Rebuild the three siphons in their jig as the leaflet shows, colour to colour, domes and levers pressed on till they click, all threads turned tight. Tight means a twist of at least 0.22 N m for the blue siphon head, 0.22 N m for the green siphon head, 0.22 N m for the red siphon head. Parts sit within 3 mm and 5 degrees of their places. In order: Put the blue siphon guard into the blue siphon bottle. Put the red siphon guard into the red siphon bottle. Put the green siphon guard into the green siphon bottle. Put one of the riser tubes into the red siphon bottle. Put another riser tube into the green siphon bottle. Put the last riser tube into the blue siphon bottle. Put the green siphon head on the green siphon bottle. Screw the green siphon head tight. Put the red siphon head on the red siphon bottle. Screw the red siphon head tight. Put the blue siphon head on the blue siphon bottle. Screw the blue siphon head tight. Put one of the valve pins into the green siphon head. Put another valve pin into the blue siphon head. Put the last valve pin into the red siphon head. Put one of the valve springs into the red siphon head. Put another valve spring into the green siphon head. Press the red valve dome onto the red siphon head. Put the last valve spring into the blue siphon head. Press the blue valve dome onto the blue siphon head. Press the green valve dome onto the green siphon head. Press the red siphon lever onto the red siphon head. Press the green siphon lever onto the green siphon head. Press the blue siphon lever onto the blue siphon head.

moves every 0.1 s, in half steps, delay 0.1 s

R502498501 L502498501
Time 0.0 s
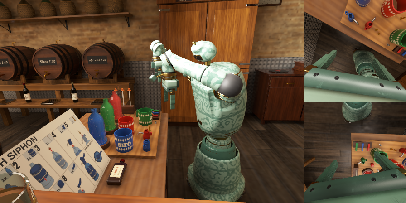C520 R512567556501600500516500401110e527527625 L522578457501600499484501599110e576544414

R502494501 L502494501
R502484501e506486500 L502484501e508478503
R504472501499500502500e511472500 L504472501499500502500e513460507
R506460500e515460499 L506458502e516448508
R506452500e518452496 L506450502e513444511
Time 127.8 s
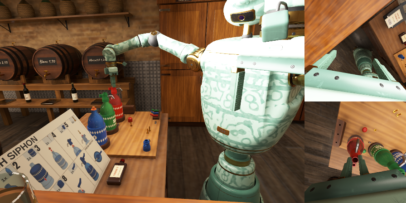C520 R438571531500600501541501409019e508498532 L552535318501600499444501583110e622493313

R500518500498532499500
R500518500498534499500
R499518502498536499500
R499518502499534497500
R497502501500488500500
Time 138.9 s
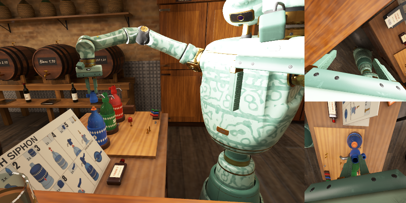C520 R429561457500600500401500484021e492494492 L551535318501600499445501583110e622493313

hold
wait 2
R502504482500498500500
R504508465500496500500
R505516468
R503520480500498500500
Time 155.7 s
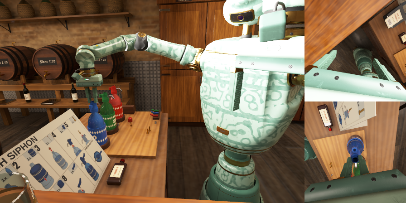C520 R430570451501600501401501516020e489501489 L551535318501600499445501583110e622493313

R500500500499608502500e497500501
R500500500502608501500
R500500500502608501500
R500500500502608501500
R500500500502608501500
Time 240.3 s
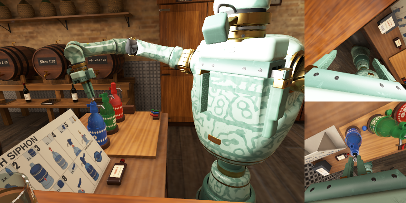C520 R429563451524597495527499596012e477507494 L535535318501600499444501583110e604489298

R503518499
R500524500
R499520502
R501522503
hold
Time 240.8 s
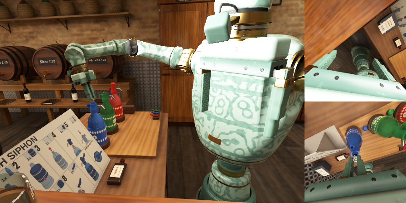C520 R429566451523597494526500596012e477508494 L536535318500600499444501583110e604489298

hold
hold
R499492502
R501468503502500501500
R511442504500496500500
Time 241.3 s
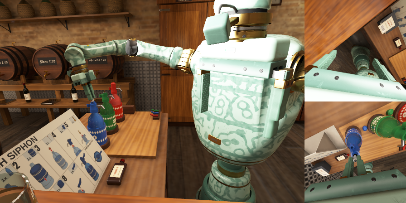C520 R429565451524597494527499596012e477508494 L535535317501600499444501583110e604489298

R525438507500490500500
R545468511500482500500
R562510515501474498500e518520551
R578552521501468498500e520546564
R589576525501464498500
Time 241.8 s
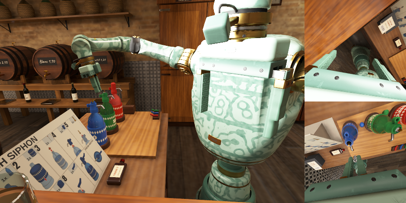C520 R440559454524597498511499599012e481505501 L535535317501600499444501583110e604489298

R595586527498462499500
R597590525498460499500
R595592525499460497500
R591592523501462498500
R578596521500468500500
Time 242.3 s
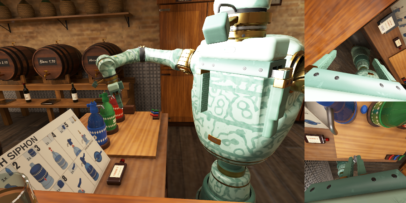C520 R464582460523597506476500597012e489519517 L535535318501600499444501583110e604489298

R564602518500474500500
R546608514498482499500
R529612508498488499500e494526492
R513604505e485526482
R504590501499498502500e482522479
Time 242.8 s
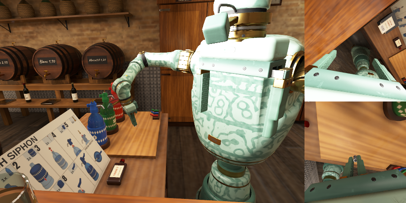C520 R478610464523597511458500591012e491527520 L535535318501600499444501583110e604489298

R498564499
R498542499
R498520499
hold
hold
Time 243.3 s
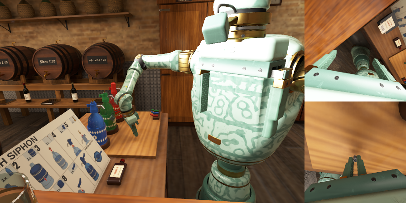C520 R478623464522597510458500591012e487530516 L535535318501600499444501583110e604489298

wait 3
R500502500
R502506501
R502506501
R500506500
R500506500
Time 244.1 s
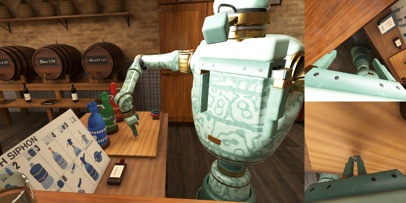C520 R478623464522597510458500591012e487531515 L535535318501600499444501583110e604489298

R500506500
R502506501
R502506501
R500506500
R500504500
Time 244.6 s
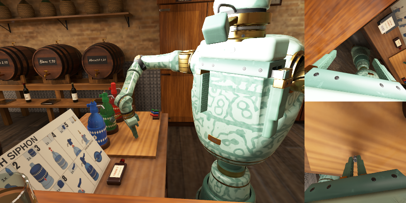C520 R478625464522597510458500591012e486531514 L535535318501600499444501583110e604489298

R500504500
R502506501
R502506501
R500500500
hold
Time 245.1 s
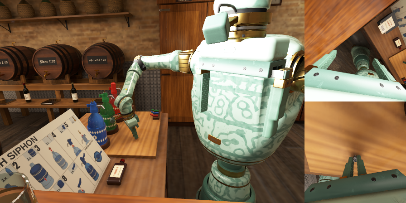C520 R478626463522597510458500591012e486532514 L535535318501600499444501583110e604489298

hold
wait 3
R502500501500500500517
hold
hold
hold
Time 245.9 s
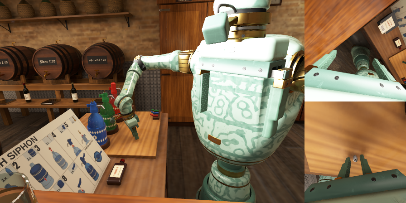C520 R478626464522597510458500591029e486532514 L535535318501600499444501583110e604489298

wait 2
R496476499
R492458497500498500500
R494460498496484505500
R498474499490468509500
R504486501487452512500
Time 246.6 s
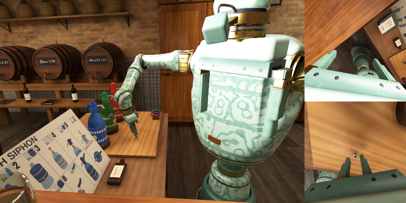C520 R477620463519598510451501587029e488530516 L535535317501600499444501583110e604489298

R508492503486442516500
R508496503486444516500
R506496502487454514503
R506498502490468509500
R504498501494478506500
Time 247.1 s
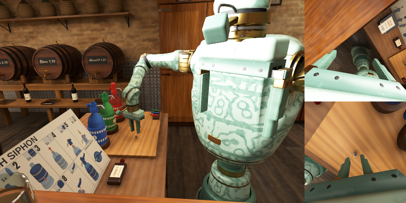C520 R478618464503600502418501557032e495530524 L535535318501600499444501583110e604489298

hold
hold
R500500500500500500500
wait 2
R502518501
R502536501
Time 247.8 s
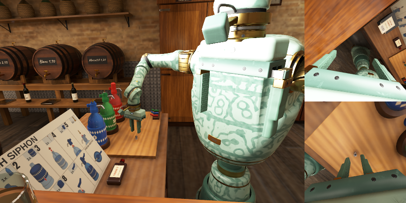C520 R478618464501600500414501551032e497530525 L535535318501600499444501583110e604489298

R499540502
R500532500
R500518500
hold
hold
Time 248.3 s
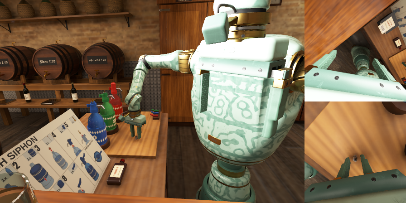C520 R478626464501600500414501551032e493531522 L535535318501600499444501583110e604489298

R500500500500500500468
hold
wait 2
R502498501
hold
hold
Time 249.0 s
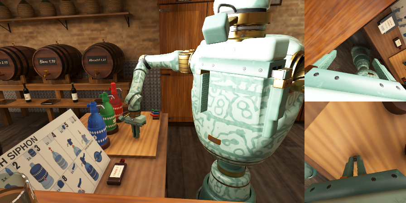C520 R478626464501600500414501551011e493531522 L535535318501600499444501583110e604489298

hold
R500478500
R500452500
R500422500
R497402501500502500500
R486394497501508498500
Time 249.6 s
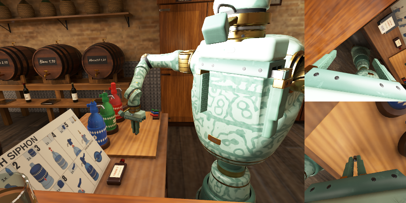C520 R478617464501600500414501551011e497530526 L535535318501600499444501583110e604489298

R473394493501514498500
R456400487501520498500
R442406484502526501500
R429412479502534501500
R419416478500540500500
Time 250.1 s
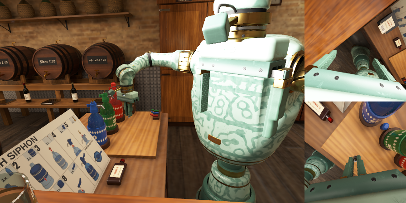C520 R469591461501600500422500562011e498527527 L535535318501600499444501583110e604489298

R413418476500542500500
R413418476500540500500
R413418476500540500500e454462444 Le500500500
R415422477502540501500
R421428479501538503500
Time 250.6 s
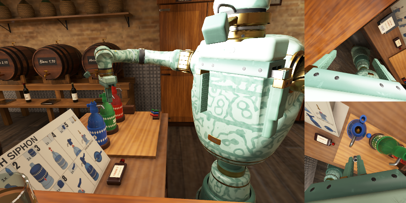C520 R446569455502600500450501586011e487521515 L535535318501600499444501583110e604489298

R433440481501532503500
R450466487501524503500
R467492493501516503500
R482514498500508500500
R492520499
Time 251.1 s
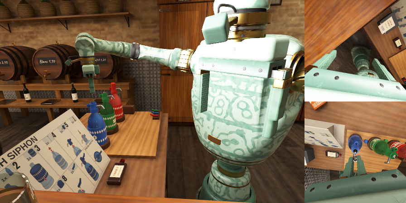C520 R430557451501600501474500596011e480514503 L535535317501600499444501583110e604489298

R498514499
R502504501
hold
hold
hold
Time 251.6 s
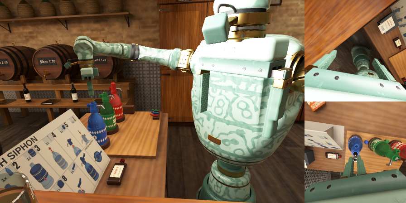C520 R429560451501600500475500597011e479515502 L535535318501600499444501583110e604489298

R502506501
R504512501
R503512503
R501510503
R502510501
R503508499
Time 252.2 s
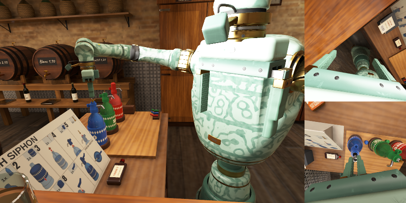C520 R430563451501600500474500597011e479516503 L535535318501600499444501583110e604489298

R502504501
hold
R500500500
hold
hold
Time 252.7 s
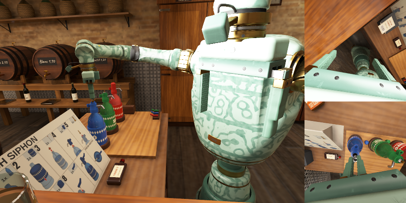C520 R430564451501600500474500597011e479517503 L535535318501600499444501583110e604489298

R502500501
R502508501
R502518501
R500522500
R499520502
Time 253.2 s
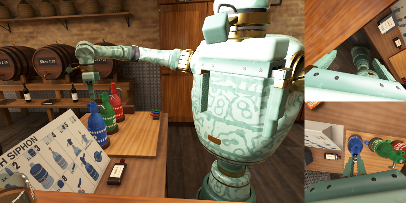C520 R430566451501600500474500597011e479517503 L535535318501600499444501583110e604489298

R499520502
R501520503
hold
hold
R503494503
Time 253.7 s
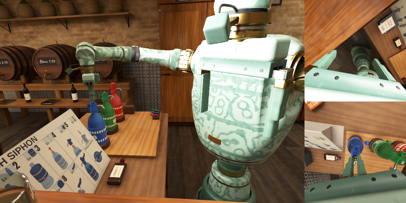C520 R430567451500600500475500597011e479518503 L536535317501600499444501583110e604489298

R503470503501500498500
R510444501500496500500
R523438502500490500500
R539464503500480500500
R553504506500472500500
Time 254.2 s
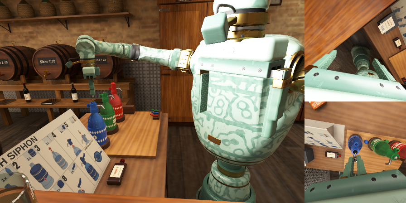C520 R432558451500600500471500596011e480514504 L535535317501600499444501583110e604489298

R569546509501462498500
R581572509501456498500
R588586509500454500500
R588590509500454500500
R578594508501458498500
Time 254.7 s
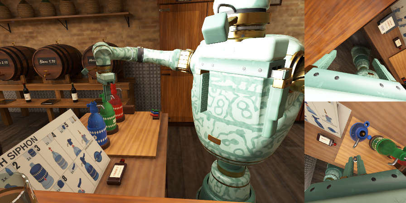C520 R450570453500600501441499580011e487521515 L535535318501600499444501583110e604489298

R566598506501464498500
R549606504499472497500
R535610504498480499500
R520616503
R508614501499496502500e483516481
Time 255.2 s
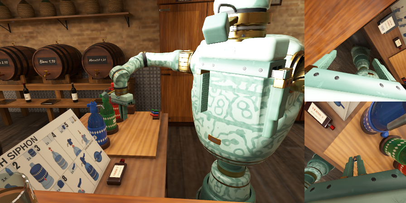C520 R466596455501600501419500559011e491527520 L535535318501600499444501583110e604489298

R500602500e479512476
R498584499e483518477
R500560500e487514483
R499540502
R498518499
